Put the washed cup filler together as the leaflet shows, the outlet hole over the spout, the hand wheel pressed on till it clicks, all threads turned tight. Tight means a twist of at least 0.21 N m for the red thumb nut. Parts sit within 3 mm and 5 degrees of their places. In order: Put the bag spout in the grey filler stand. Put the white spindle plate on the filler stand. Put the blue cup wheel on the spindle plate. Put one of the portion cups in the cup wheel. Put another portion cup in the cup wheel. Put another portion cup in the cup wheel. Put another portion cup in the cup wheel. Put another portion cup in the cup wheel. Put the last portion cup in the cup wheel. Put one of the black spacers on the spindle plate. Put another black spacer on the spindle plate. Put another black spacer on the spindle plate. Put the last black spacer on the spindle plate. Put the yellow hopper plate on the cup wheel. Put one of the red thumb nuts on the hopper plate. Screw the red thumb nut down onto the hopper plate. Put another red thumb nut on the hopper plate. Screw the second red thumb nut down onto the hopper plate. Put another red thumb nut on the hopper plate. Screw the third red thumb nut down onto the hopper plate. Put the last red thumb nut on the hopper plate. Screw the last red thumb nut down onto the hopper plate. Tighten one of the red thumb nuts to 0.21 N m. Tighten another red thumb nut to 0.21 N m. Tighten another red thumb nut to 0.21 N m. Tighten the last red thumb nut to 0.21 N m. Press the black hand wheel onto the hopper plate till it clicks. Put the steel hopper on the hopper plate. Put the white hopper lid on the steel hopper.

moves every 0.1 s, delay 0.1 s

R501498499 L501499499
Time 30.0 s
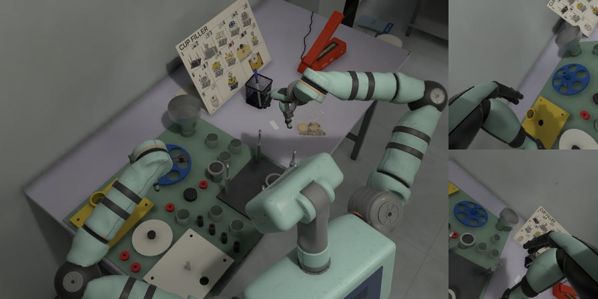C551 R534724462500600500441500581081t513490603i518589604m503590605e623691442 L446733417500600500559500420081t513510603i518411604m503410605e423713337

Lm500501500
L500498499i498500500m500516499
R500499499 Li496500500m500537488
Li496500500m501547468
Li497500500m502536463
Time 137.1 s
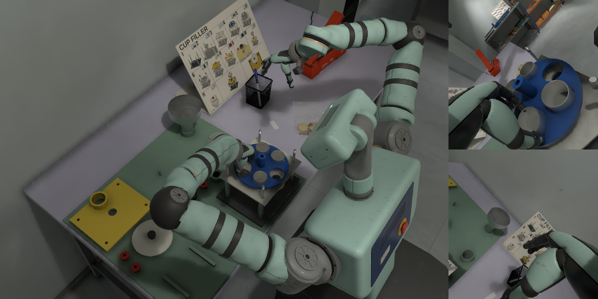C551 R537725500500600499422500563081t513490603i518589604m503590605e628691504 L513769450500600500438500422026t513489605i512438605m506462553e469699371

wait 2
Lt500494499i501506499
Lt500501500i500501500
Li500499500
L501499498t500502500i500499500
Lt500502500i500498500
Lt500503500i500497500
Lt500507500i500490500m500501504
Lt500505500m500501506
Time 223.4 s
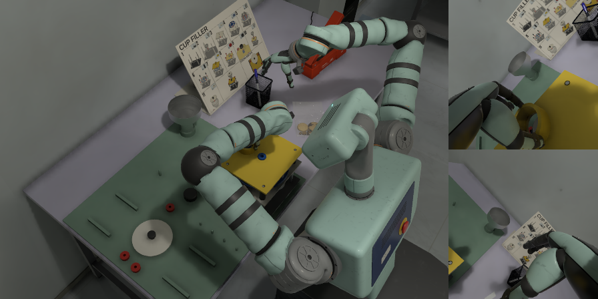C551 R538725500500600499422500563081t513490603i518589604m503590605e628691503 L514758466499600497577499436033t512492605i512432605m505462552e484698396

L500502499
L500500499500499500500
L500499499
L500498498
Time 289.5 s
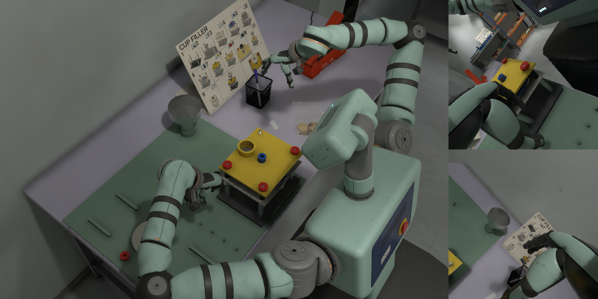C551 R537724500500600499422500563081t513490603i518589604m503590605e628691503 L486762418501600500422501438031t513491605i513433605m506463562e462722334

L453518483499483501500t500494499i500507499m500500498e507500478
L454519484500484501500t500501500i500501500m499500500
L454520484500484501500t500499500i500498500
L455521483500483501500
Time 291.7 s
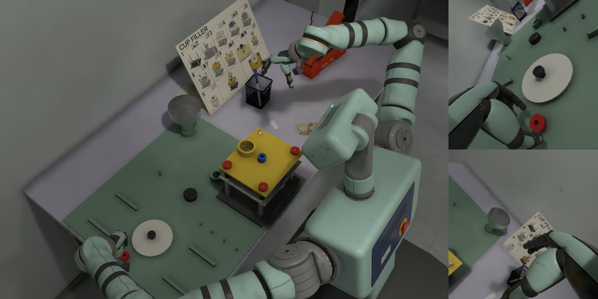C551 R537724500500600499422500563081t513490603i518589604m503590605e628690503 L421799395500600500485500401027t513488604i513434605m505463562e465736324

hold
hold
Le500506501
Le501514500
Le502520499
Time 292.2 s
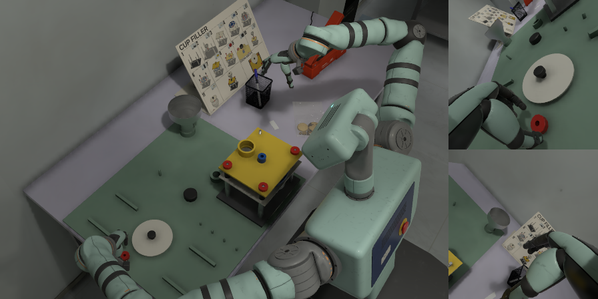C551 R537724500500600499422500563081t513490603i518589604m503590605e628690503 L421799396500600500485500401027t513488604i513434605m505463562e465737324

Le503523500
Le503526502
Le504525503
Le504526505
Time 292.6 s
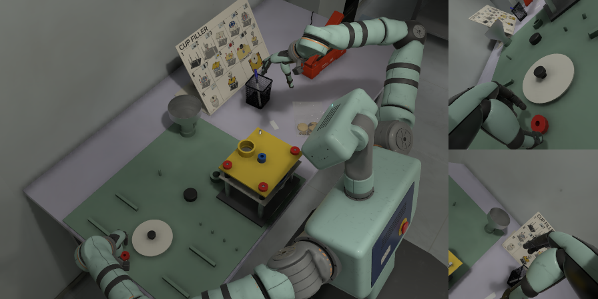C551 R537724500500600499422500563081t513490603i518589604m503590605e628690503 L421799396500600500485500401027t513488604i513434605m505463562e466746323

Le504525506
hold
hold
hold
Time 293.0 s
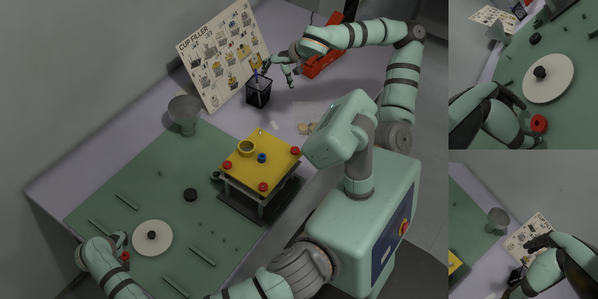C551 R537725500500600499422500563081t513490603i518589604m503590605e628691503 L421799396501600500485500401027t513488604i513434605m505463562e468755324

L502501499
L502505498500500501500
L502508499
L501509500
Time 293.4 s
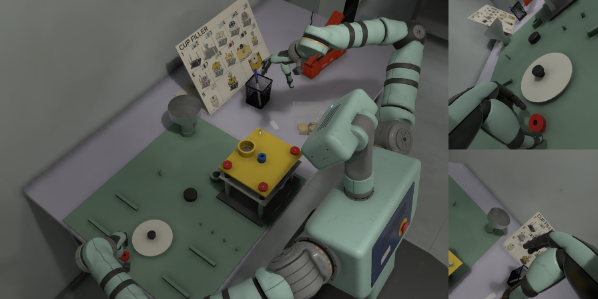C551 R537724500500600499422500563081t513490603i518589604m503590605e628691503 L421800395500600500485500401027t513488604i513434605m505463562e468755323

L501508500
L501506500
L501503499
hold
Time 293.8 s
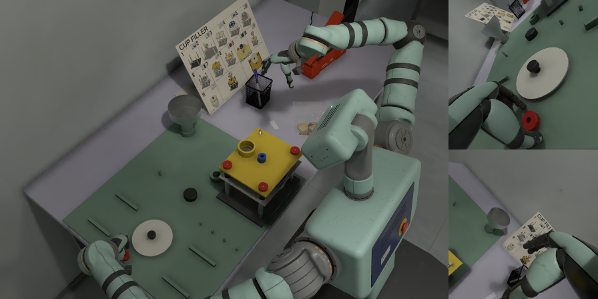C551 R537724500500600499422500563081t513490603i518589604m503590605e628691503 L421805396500600500485500401027t513488604i513434605m505463562e468757324

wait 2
Lt500495500i500505500
hold
Lt500495500i500505500
Lt500496500i500505500
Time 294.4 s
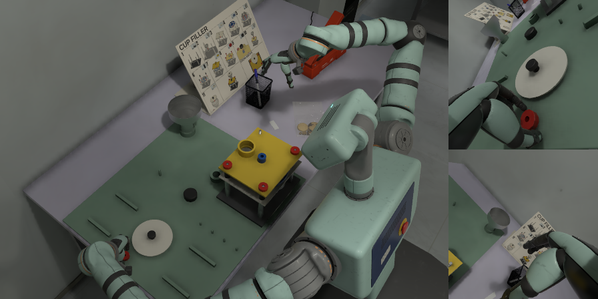C551 R537724500500600499422500563081t513490603i518589604m503590605e628691503 L421805395500600500485500401022t513485605i513437605m505463562e469758324

Lt500496500i500505500
Lt500496500i500505500
Lt500496500i500505500
Lt500499500i500502500
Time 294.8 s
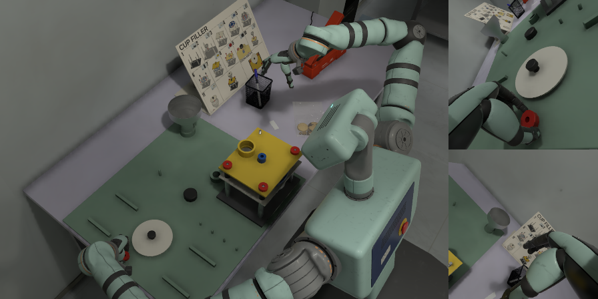C551 R537724500500600499422500563081t513490603i518589604m503590605e628691503 L421805395500600500485500401016t513481605i513441605m505464562e469758324

Lt500495499i500505499m500500499
Lt500493498i500507498m501500497
L502495501t500491498i501509498
L503489502m500500497
L509482506t500494499i501506499m500500497
